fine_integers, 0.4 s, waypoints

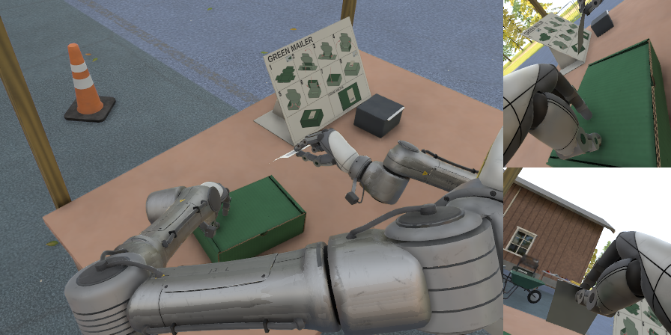R 579 -137 197, 84 18 -52, 54 -9 84, 0, tips 18 45 133, 18 57 135, 7 49 68, -11 46 60. L 614 103 98, 7 -22 -97, -30 93 -24, 12, tips 15 -31 134, 17 -70 136, 7 -47 81, -11 -43 72. Base. Camera 24 559 938, 54 -51 -67, -69 -73 0
57873,-13704,19688,16499,16737,11076,0,1769,4490,13328,1819,5675,13504,676,4869,6794,-1122,4641,5991,61447,10329,9820,-4769,30457,-3632,1175,1529,-3074,13423,1652,-7006,13552,656,-4730,8062,-1070,-4341,7158,0,0,0

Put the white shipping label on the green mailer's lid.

58166,-5024,19609,16695,16426,10907,0,1817,5233,13029,1955,4726,13105,673,4813,6822,-1120,4630,6021,61298,10388,8921,-4735,30452,-3721,2306,1321,-1915,13600,1621,-7072,13559,644,-4717,8069,-1070,-4343,7208,1,5,2
